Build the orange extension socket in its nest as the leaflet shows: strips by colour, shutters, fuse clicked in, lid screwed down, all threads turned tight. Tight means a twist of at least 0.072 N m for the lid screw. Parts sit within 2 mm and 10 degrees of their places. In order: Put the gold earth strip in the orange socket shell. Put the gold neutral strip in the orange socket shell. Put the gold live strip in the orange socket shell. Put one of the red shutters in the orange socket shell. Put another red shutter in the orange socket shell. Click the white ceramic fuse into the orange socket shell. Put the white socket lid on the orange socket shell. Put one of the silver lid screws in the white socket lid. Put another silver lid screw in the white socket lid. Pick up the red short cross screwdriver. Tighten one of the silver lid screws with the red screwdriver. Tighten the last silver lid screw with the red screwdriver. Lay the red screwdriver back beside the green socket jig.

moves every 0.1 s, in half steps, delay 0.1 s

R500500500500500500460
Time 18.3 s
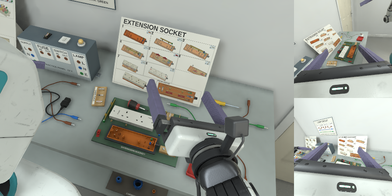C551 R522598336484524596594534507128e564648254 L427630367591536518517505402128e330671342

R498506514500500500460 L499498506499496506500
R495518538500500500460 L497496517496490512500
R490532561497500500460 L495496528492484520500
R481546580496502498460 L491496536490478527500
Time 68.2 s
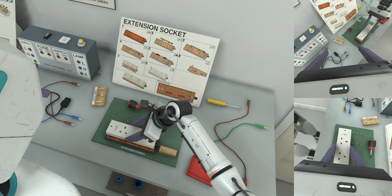C551 R491693362444581518531500595057e560644282 L420641380555576534553500415128e328641356

hold
R500508500
R500516500
R500518500
R501516502
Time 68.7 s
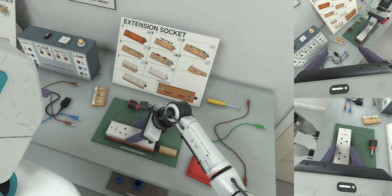C551 R491696362444581518531500595057e560645282 L420641380555576534553500415128e328641356

R500514500
R500512500
R500508500
hold
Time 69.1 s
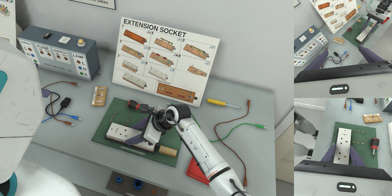C551 R491698362444581518530500595057e560646282 L420641380555576534553500415128e328641356

hold
R500500500
hold
hold
hold
R500500500500500500511
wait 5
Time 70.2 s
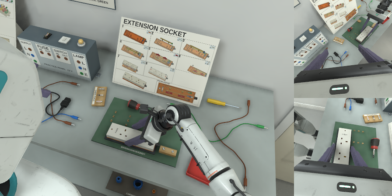C551 R491698362444581518531500595068e560646282 L420641380555576534553500415128e328641356

R500496500
R500486500
R500476500
R500468500
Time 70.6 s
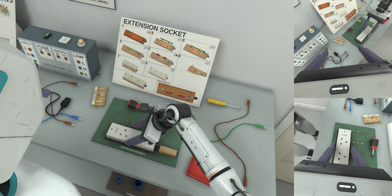C551 R491695362444581518531500595068e560645282 L420641380555576534553500415128e328641356

R512466496498500494460
R535468487494500482460
R555474478491500470460
R563486475487500465500
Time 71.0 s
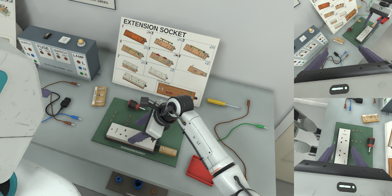C551 R498688360455588515531500595053e561639282 L420641380555576534553500415128e328641356

R565496474487500465463
R565500474489500464500
R565504474489498464500
R565510474489500464500
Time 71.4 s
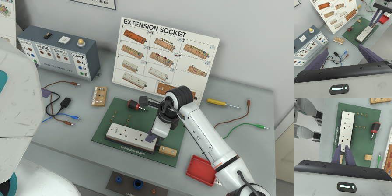C551 R513688354480598507530499595016e561633284 L420641380555576534553500415128e328641356

R560520477488500467500
R544526483491500474500
R526524489494500485500
R511514495
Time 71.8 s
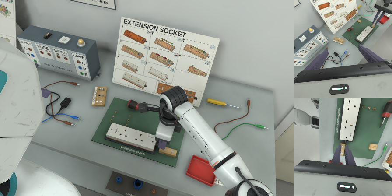C551 R522693350499600500531500595016e561632285 L420641380555576534553500415128e328641356

hold
hold
R500516500
R500530500
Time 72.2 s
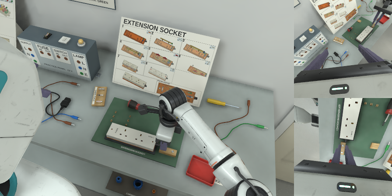C551 R523695350500600500530500595016e561633285 L420641380555576534553500415128e328641356

R502530499
R500522500
hold
hold
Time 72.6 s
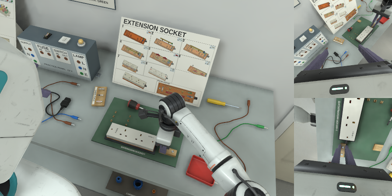C551 R523700350500600500531500595016e561635285 L420641380555576534553500415128e328641356

R500500500
R500500500502500499484
hold
hold
hold
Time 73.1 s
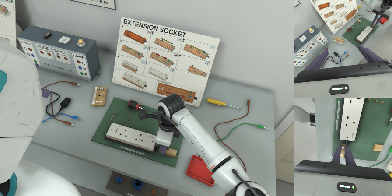C551 R523700350500600501531499595016e561635284 L420641380555576534553500415128e328641356

hold
hold
hold
hold
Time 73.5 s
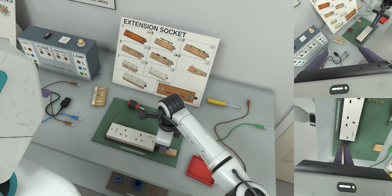C551 R523699350500600501531499595008e561635284 L420641380555576534553500415128e328641356

R500490500
R500478500
R500468500
R497466500497496500500e501476504
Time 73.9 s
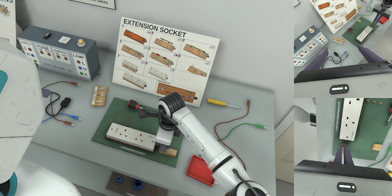C551 R523696350500600501531499595008e561634285 L420641380555576534553500415128e328641356

R486470505498480501500e493482517
R471476511500460500500e489490525
R453482516500436500500
R439486521500418500500
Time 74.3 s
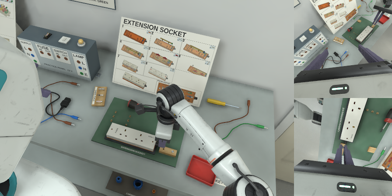C551 R518690351500600500509500600008e559630290 L420641380555576534553500415128e328641356

R435488526500412500500
R434492525500412500500
R434494525500410500500
R434496525501410502500
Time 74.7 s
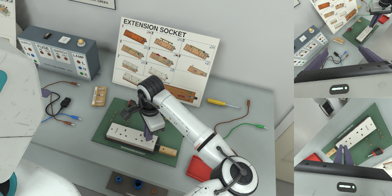C551 R504688357500600500445500583008e551630302 L420641380555576534553500415128e328641356

R434498525501410502500
R434498525503410500500
R436500524502410499500
R436504524500410500500
